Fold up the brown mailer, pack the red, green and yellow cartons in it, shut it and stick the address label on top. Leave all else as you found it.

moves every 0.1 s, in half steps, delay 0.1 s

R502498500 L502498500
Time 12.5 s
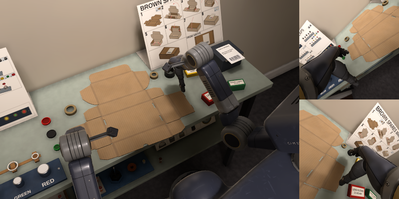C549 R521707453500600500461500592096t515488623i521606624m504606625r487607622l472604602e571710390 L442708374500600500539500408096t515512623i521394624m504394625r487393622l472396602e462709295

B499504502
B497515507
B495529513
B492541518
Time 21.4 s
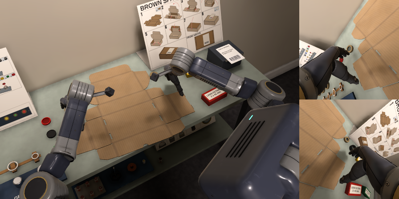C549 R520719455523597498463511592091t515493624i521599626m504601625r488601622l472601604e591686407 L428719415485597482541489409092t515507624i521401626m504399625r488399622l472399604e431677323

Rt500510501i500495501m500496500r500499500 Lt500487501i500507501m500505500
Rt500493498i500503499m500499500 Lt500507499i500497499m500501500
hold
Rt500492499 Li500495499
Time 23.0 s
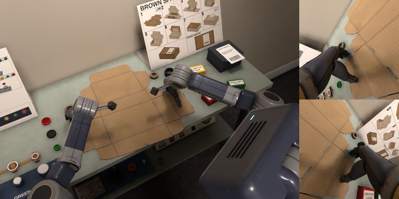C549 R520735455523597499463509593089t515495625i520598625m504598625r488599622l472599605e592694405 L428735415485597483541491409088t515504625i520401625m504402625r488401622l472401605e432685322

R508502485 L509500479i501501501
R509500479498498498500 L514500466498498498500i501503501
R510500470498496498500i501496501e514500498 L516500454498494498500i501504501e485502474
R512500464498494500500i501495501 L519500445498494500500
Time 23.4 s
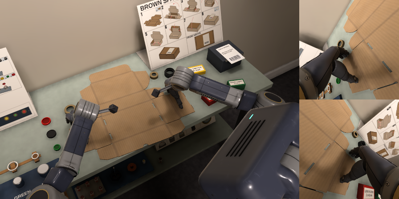C549 R522735451523597500462509592090t515495625i521602625m504598625r488599622l472599605e595694404 L431735409485597483543491410089t515505625i521399625m504402625r488401622l472401605e429686317

R513500460498494500500 L521500443498494500500i500505501
R513500458498494498500i500496501 L521500443498492498500i500504501
R511502458498492498500 L521500443498492498500
R511502460498492498500i500496500 L521500443498494500500e490506469
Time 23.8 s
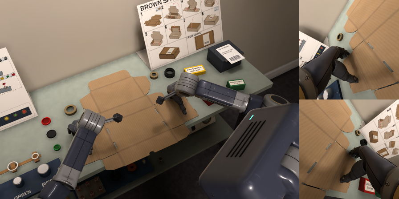C549 R524735443523597501457509590089t515495625i521600626m504598625r488599622l472599605e600697402 L435734397486597482548491413088t515505625i521402626m504402625r488401622l472401605e426689309

R511502462498494498500 L521502445498494500500e490502471
R512502468498496498500 L518500453498496498500
R511502472498496498500 L514500464498496498500
R506502483 L508500481i500502500
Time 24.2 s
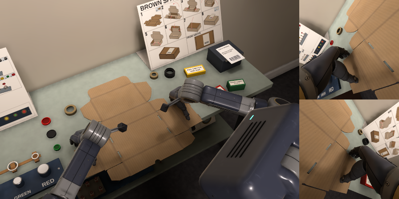C549 R526735437523597501454510588088t515495625i521598625m504598625r488599622l472599605e603698401 L439734388487597482550491414088t515505625i521402626m504402625r488401622l472401605e425689304

hold
Ri501497501 L502502498
hold
R502496498 L500496498i500501500
R498474498e495480511 L498474502498500498500
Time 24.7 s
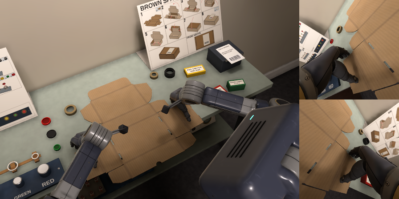C549 R527734435523597501454510588088t515495625i521598625m504598625r488599622l472599605e604699400 L439734386487597481551491414088t515505625i521402625m504402625r488401622l472401605e424690302

R493452495500500502500 L497452506500498496500
R476458471501500506500i499502500 L493452511502492484500i500499500
R457480443499498508500 L488464516502484471500i500498500
R444498426500498512500e462512503 L482476520503480463500
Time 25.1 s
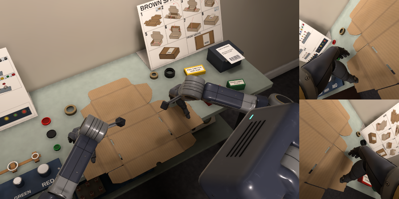C549 R523727431520598501453509588088t515495625i521597626m504598625r488599622l472599605e599696403 L438726388497598481554486417087t515505625i521403625m504402625r488401622l472401605e424687304

R437506419500500514500i500501500e458516501 L481482525507476457500
R437508415498500514500e449520498 L483486524506474455500
R437508413500500514500e443522495 L483486524506476455500
R437508413500498514500e441520493 L483486524506476455500
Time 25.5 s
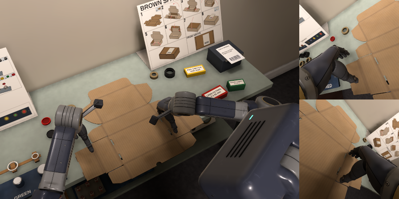C549 R508728413510600500452504588089t515495625i521599626m504598625r488599622l472599605e589700402 L436722394532594487561469427088t515505625i521401625m504402625r488401622l472401605e426690306

R441510419498498512500e442516491 L483488522504474455500
R454518435499500510500e456518489 L485490522504474455500
R470526455501500508500e474518489 L485490522506474455500
R487526475507500509500 L487490522507474457500
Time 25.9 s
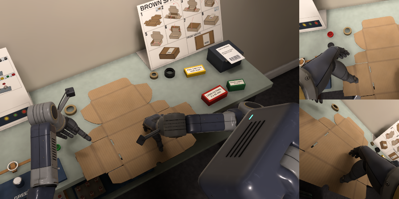C549 R496732397501600501451500587089t515495625i521599626m504598625r488599622l472599605e579704400 L433719400564577500560450437088t515505625i521401625m504402625r488401622l472401605e427692309

R499522490513500510500 L487490522507476457500
R505516493520500512500 L489490522506476455500
R505510493524500513500 L489492522504474455500
R505508493524498513500t500501500i500501500 L487492522504474455500
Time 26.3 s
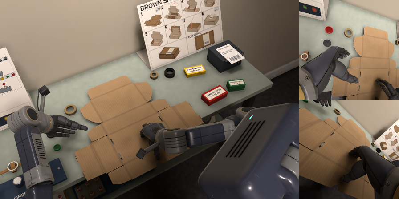C549 R495736395493599513452486587089t515495625i521599626m504599625r488599622l472599605e581708398 L430716406585550517551434445088t515505625i521401625m504402625r488401622l472401605e430695312

R505508495524498513500t500507501i500498500m500498500 L489492524507476457500e507506511
R505508495524500513500t500513502i500494501m500496500 L491494523505476459500
R505508495522500511500t500515502i500493501m500495500 L492498519503478459500
R504506498513500506500t500510501m500497500e504500500 L498506516504482467500
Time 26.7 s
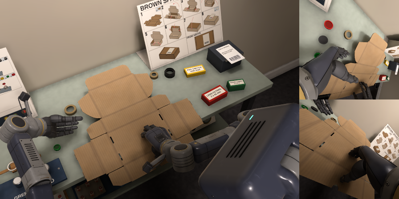C549 R495737395484595528454468582084t515498625i521596626m504598625r488599622l472599605e584709397 L428714411591523533538422450088t515505625i521401625m504402625r488401622l472401605e431696313

Rt500503500i500499500m500499501 L502514516503486475500
Rt500498500i500501500 L505524511502490486500
Rt500496499i500502499m500501500 L513530508
Rt500495499i500503499m500502500 L532520516
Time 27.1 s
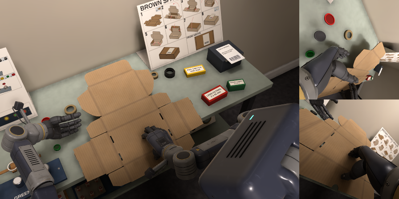C549 R495737394481592534455461580074t515505626i521593627m504595625r488599622l472599605e584709397 L428717415590504544527417452088t515505625i521401625m504402625r488401622l472401605e434700315

Rt500494499 L550506526
Ri500502500 L556500529
Rt500496499 L556498529
Ri500501500m500502500 L556498529
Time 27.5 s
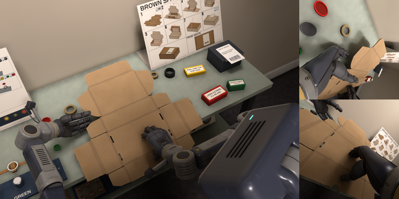C549 R495737394481592533455461580081t515500625i521596626m504596625r488599622l472599605e584709397 L437719420590504544527417452088t515505625i521401625m504402625r488401622l472401605e437704316

R502502502t500497500 L552500526
R500496504489502493500m500502500 L532500516e503500508
R501484506478500487500
R500460502483498490500
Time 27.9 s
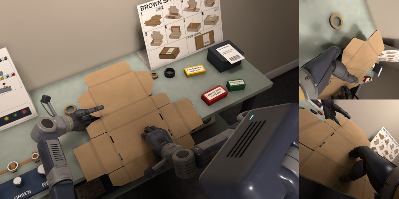C549 R495736395484595528454468583086t515497625i521597626m504598625r488599622l472599605e583709397 L447720426590504544527417452088t515505625i521401625m504402625r488401622l472401605e439706318

R504442500494496497500t500499499i500501500m500501500e490474515 L502496498
R514456496502484502500e528478515
R524482497507470505500e573488505
R534500498507460507500e608490494
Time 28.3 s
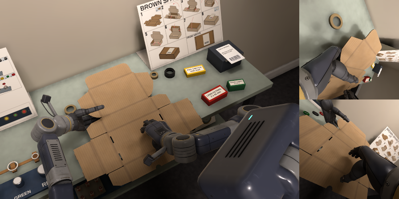C549 R497728394484596523446472579087t515496624i521598626m504598625r488599622l472599605e589705400 L447719426590504544527417452088t515505625i521401625m504402625r488401622l472401605e439706318

R536508497507454509500e627484486
R536512496507450509500e632472475
R533512494507454507500e617464471
R522508495505472505500e570472481
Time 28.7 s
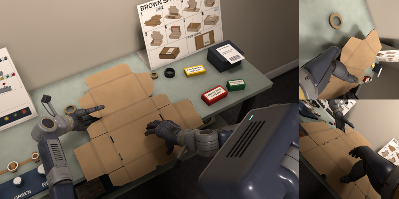C549 R504729394471593521424464554088t515495624i521598626m504598625r488599622l472599605e616699395 L447719426590504544527417452088t515505625i521401625m504402625r488401622l472401605e439706318

R508502497
hold
hold
R502500500t501500500
